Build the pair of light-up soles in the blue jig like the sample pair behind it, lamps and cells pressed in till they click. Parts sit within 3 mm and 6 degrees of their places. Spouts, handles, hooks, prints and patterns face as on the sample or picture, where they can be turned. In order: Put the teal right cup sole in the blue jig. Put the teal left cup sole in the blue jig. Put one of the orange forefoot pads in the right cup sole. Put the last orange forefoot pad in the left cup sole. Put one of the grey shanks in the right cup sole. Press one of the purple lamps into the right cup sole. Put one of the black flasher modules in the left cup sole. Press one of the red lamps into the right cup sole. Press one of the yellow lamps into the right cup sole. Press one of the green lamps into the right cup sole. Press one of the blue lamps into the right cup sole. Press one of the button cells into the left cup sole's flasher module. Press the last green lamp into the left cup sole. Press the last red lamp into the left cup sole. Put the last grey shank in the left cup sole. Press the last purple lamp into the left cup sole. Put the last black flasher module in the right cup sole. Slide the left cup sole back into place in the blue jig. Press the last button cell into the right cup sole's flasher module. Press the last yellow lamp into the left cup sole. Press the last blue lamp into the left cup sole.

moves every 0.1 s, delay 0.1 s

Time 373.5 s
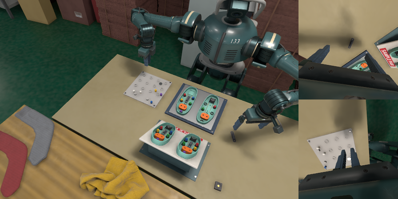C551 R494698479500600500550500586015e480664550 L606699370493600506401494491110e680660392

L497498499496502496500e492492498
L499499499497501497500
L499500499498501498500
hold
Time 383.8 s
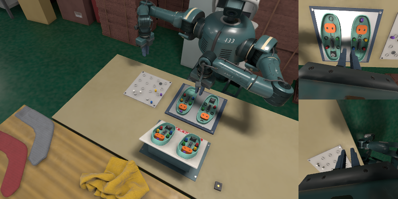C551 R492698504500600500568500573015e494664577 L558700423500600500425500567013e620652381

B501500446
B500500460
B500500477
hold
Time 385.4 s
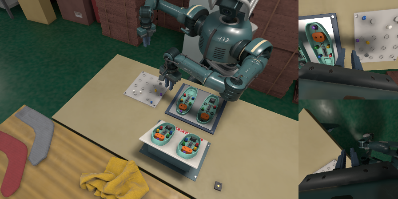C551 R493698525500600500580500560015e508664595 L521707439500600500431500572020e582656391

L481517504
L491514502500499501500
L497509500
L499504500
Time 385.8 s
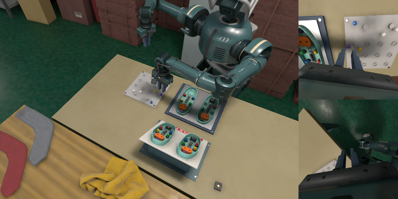C551 R493698525500600500580500560015e508664595 L514714440500600500429500570020e575660396

hold
hold
hold
L501506500
L501512501500499500500e501502499
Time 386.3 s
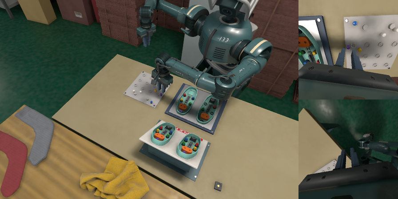C551 R493698525500600500580500560015e508664595 L514714440500600500429500570020e575660396

L501516501
L500515501
L500512500
L500507500
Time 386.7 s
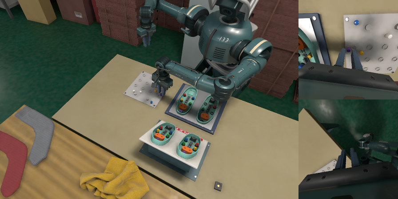C551 R493698525500600500580500560015e508664595 L514721440500600500428500569020e575662396

L500504500
hold
hold
L500499500499500500480
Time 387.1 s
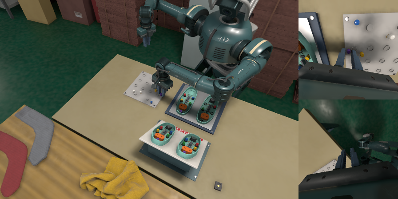C551 R493698525500600500580500560015e508664595 L514722440500600500428500569020e575663396

hold
hold
hold
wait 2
L500493500
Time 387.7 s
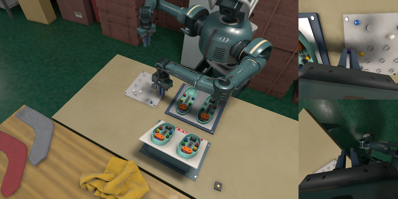C551 R493698525500600500580500560015e508664595 L514722440500600499428501569010e575663396

L502485499501500500500
L508473492501498500500
L517467484500496500500
L530472472500495500500
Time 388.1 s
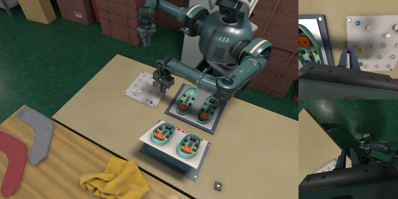C551 R493698525500600500580500560015e508664595 L516714438500600500427500568010e576661395

L541483463500494500500e544490467
L547493457500493500500
L548497457500493499500
L548500457500494499500
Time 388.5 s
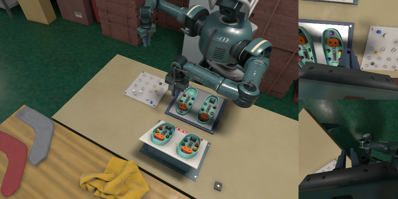C551 R493698525500600500580500560015e508664595 L533708423499600500421499561010e593656383

L548501457500494499500
L548502458500493499500e561502484
L546504459500493499500
L539507464500494500500
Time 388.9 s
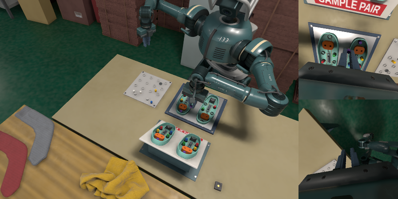C551 R493698525500600500580500560015e508664595 L553708405500600500416500554010e618658374

L531511472500496500500
L519513483500497499500
L508514492
L502510498
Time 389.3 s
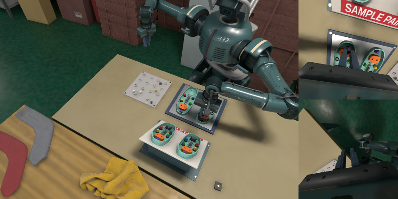C551 R493698525500600500580500560015e508664595 L564712395500600500413500549010e635661372

L500505500
L500501500
hold
hold
L499503498
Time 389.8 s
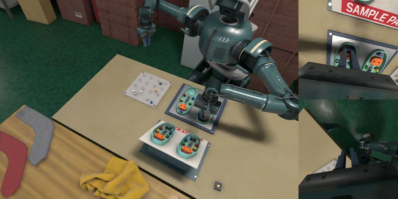C551 R493698525500600500580500560015e508664595 L564714395500600500413500549010e636662372

L499506497
L499509497
L500509499
L500508500
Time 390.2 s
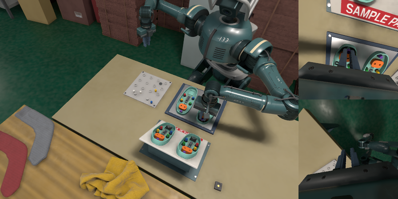C551 R493698525500600500580500560015e508664595 L564717394500600500413500549010e636663372

L500506500
L500504500
hold
L500503500
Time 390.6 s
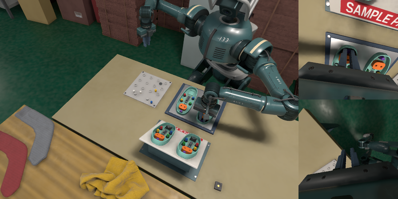C551 R493698525500600500580500560015e508664595 L564719394500600500413500549010e636664372

hold
hold
L500507500
L500514500
L500515500
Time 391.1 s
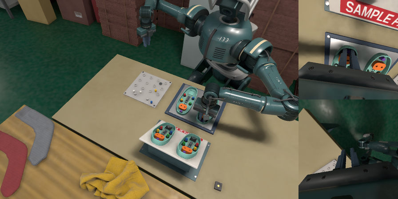C551 R493698525500600500580500560015e508664595 L564720394500600499413500549010e636664372

L500513500501501500500
hold
hold
L500506500
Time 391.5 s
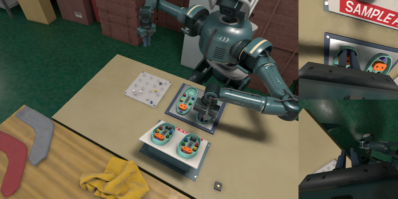C551 R493698525500600500580500560015e508664595 L564720394499600499413500549010e636665372

L500501500501500499510
L500500500500500499504
L500500500500500500500
hold
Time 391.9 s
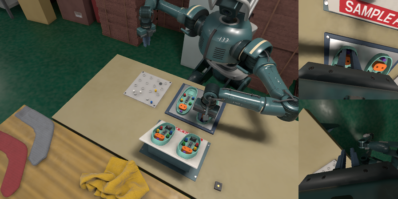C551 R493698525500600500580500560015e508664595 L564720394500600500413500549014e636665372

L500498500
L500493500
L501485498499502501500
L504475489499509501500
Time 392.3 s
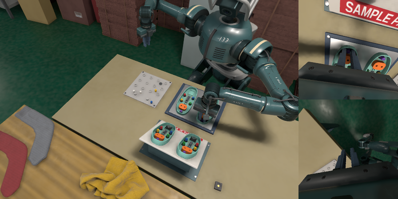C551 R493698525500600500580500560015e508664595 L564719394500600500413500549014e636664372

L509468476499518501530e516489502
L515474460500525500500e523491503
L519486448500529500500
L519495441500530499500
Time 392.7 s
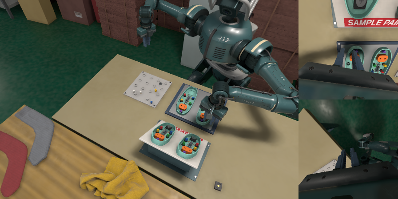C551 R493698525500600500580500560015e508663595 L568708382499600499430500571029e642661373

L515499438500531500500
L509500437500531500500
L504501435499531500500
L497500435499531500500
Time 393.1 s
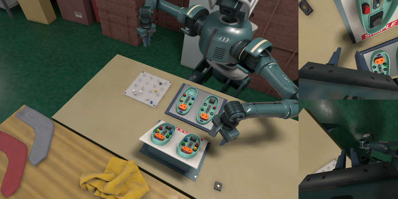C551 R493698525500600500580500560015e508663596 L574707356499600501466499594044e648662374

L492500436499530500500e469495496
L489501440499529500500e462493497
L488503443498527501500e457494498
L489506449498524501500e454498500
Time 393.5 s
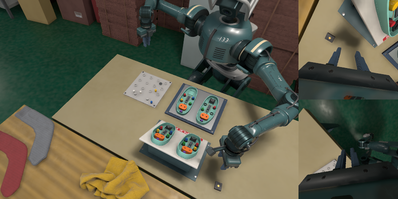C551 R493698525500600500580500560015e508664595 L572708331500600501507499600044e636661372

L490510456498522500500e451500504
L492514470499517500500
L495515484499511500500
L498512494
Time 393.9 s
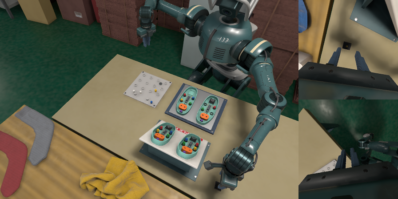C551 R493698525500600500580500560015e508664595 L569712316500600501534499594044e618661373

L499507498498502500500
L498503500499501500500
hold
hold
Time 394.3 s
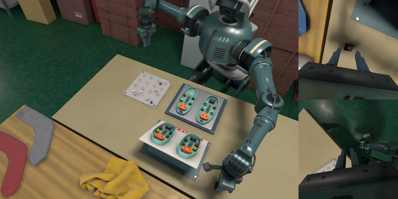C551 R493698525500600500580500560015e508664595 L569715315500600500537500593044e616662374

L500500500
hold
L501505500
L502512501
L502519501
L501521500
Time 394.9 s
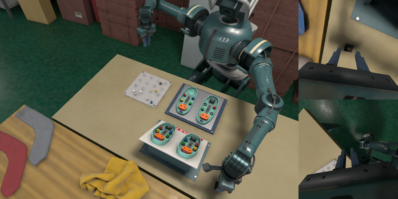C551 R493698525500600500580500560015e508664595 L569717315500600500537500593044e616663373

L500518500
L500512500
L500507500
L500503500
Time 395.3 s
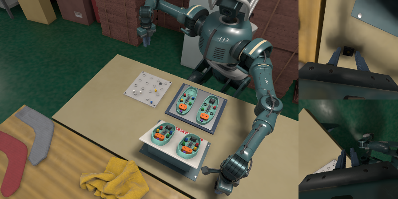C551 R493698525500600500580500560015e508664595 L569724315500600500537500593044e617667373

hold
L500500500500500500477
hold
hold
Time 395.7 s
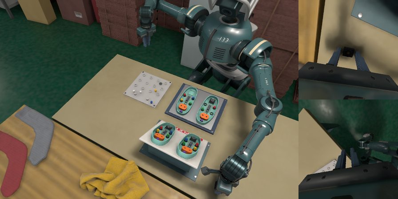C551 R493698525500600500580500560015e508664595 L569725315500600500537500593040e617667373

hold
hold
hold
L500492500
L500483501
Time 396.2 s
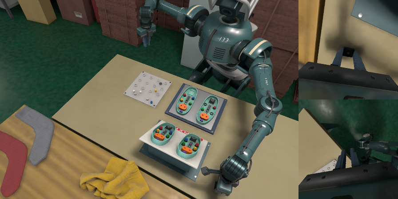C551 R493698525500600500580500560015e508664595 L569725315500600500537500593031e617667373

L501469507500501500500
L503461515
L506464528500501500500e534483496
L508475541500502500500
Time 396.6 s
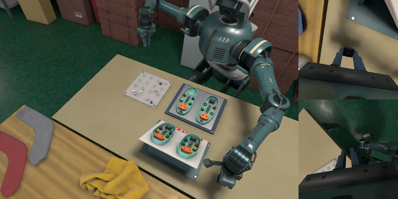C551 R493698525500600500580500560015e508664595 L570712319500600499538501593031e621663373

L510486551
L511493558501501499500
L509498563502501499500
L506500566502502500500
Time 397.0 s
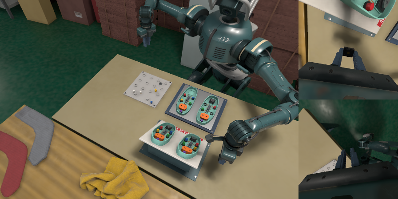C551 R493698525500600500580500560015e508663595 L574706340500600499540501592031e640660373

L503500566501502500500
L499501565e512498503
L495501565501502499500
L491501565
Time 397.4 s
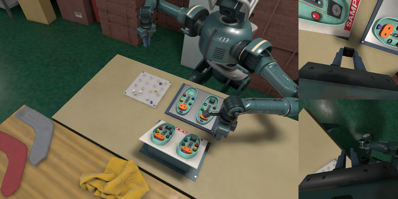C551 R493698525500600500580500560015e508664595 L574706367500600498542502591031e649661374

L487500565501502500500
L485501564
L484501563501502500500
L484501563
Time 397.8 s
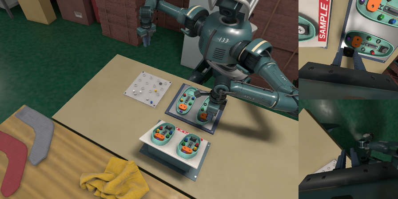C551 R493698525500600500580500560015e508664595 L569706393500600499544501590031e643659373

L484501563501502499500e453489500
L484500563
L484502562501501500500
L484506562501502500500
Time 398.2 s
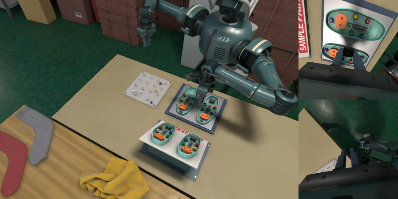C551 R493698525500600500580500560015e508663595 L562706419500600499546501589031e624655373

L486511554
L489518543
L493522528e472506510
L496520513e486505506
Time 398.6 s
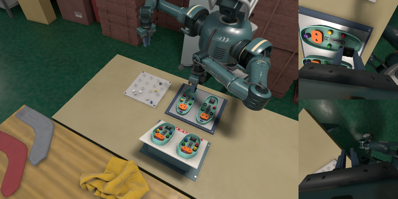C551 R493698525500600500580500560015e508663595 L557712440500600500548500588031e602655378

L498514504500501500500
L500508500500501500500
hold
L500501499
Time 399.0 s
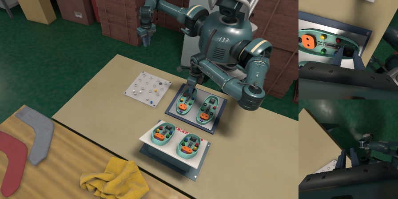C551 R493698525500600500580500560015e508664595 L556717442500600500548500588031e598657380

hold
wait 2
L500504501
L500508501
L501510501
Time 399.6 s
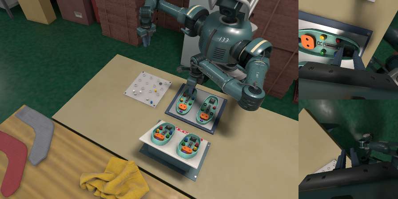C551 R493698525500600500580500560015e508664595 L556718442500600500548500588031e598658380

L500508500
L500506500
L500504500
hold
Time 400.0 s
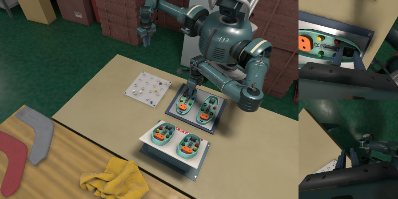C551 R493698525500600500580500560015e508664595 L556721442500600500548500588031e598659380

hold
L500500500500500500500
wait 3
L500500500500500500510
L500500500500500500505
hold
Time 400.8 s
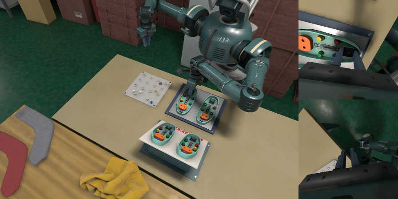C551 R493698525500600500580500560015e508664595 L556721442500600500548500588033e598660380

hold
L500498500
L500492500
L501484497500496500500
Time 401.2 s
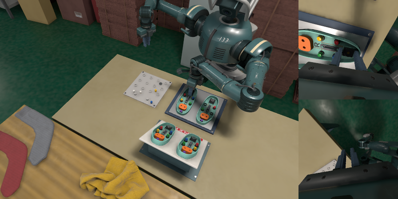C551 R493698525500600500580500560015e508664595 L556721442500600500548500588036e598659380

L503477492500484500500
L506476486499474500540
L510481478499468501540
L512488472499465501540
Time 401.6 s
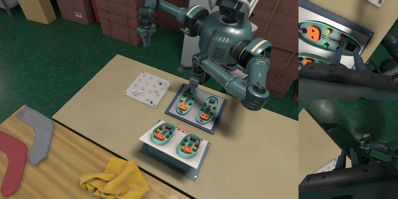C551 R493698525500600500580500560015e508664595 L558712439500600499530501595038e602655379

L514494469500464501540
L514497469500464500538e538498491
L514499468500464500500
L513500468499465501500
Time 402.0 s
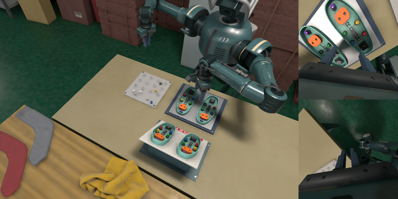C551 R493698525500600500580500560015e508664595 L563709427499600499480501598074e617654374

L513502468499465501500
L513503469499465501500
L513506471500466501500
L511509475500470501500
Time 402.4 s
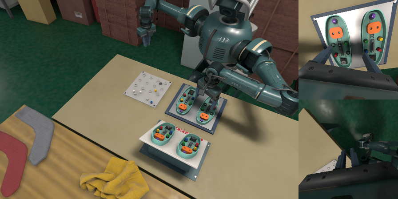C551 R493698525500600500580500560015e508664595 L569709414498600498434501575094e632656373

L506511484500479500500
L503510493500489500500
L500507498500496500500
L500504500
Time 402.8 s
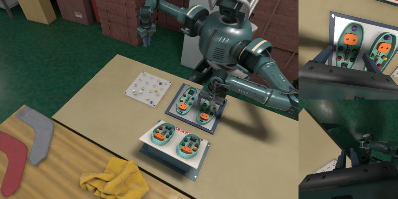C551 R493698525500600500580500560015e508664595 L572713406498600497414500551094e640659373

hold
hold
hold
L500503500
L500507501
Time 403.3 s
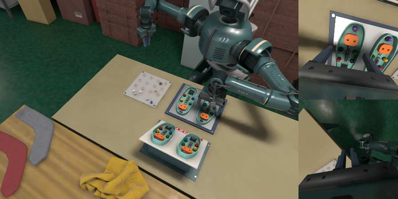C551 R493698525500600500580500560015e508664595 L572714406498600497414500550094e640659373

L500510501
L500510500e500499500
L500508500e500499500
L500505500
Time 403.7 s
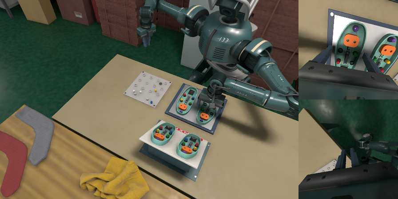C551 R493698525500600500580500560015e508664595 L572718406498600497414500550094e639660373

hold
hold
L500500500500499500475
hold
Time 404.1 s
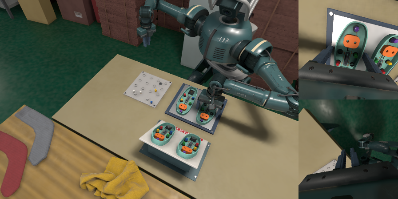C551 R493698525500600500580500560015e508664595 L572719406498600497414500550094e639660373

hold
hold
hold
hold
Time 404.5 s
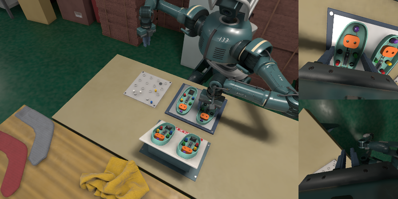C551 R493698525500600500580500560015e508664595 L572719406498600497413500550079e639660373

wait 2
L502499503501500499500
L503498505503499498500
L502500504
L501504501
L501505500
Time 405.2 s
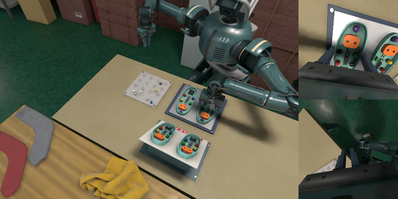C551 R493698525500600500580500560015e508664595 L573719408500600500413500549079e639660373

L500503500
L500501500
hold
hold
L500501500499500500513
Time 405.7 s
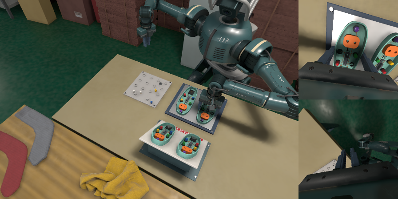C551 R493698525500600500580500560015e508664595 L573720408500600500413500549079e639661372

hold
hold
L500500500500500500500
L500496500
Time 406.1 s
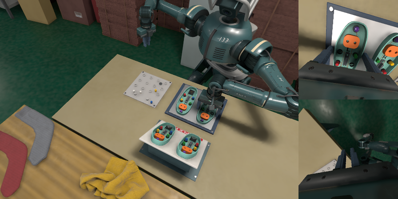C551 R493698525500600500580500560015e508664595 L573721408500600500413500549092e639661372

L500489500
L495479504500506500500
L487470512500516500500
L475471523500526500460
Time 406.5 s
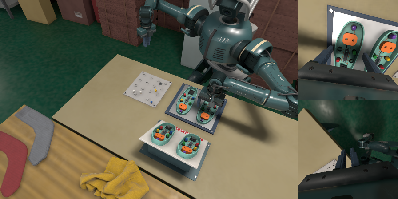C551 R493698525500600500580500560015e508664595 L571715409500600500416500554092e638659373

L464480533500532500460e445484504
L456490540500535500460e433486510
L453496542500536500460e432491515
L453499543501536500460e434496521
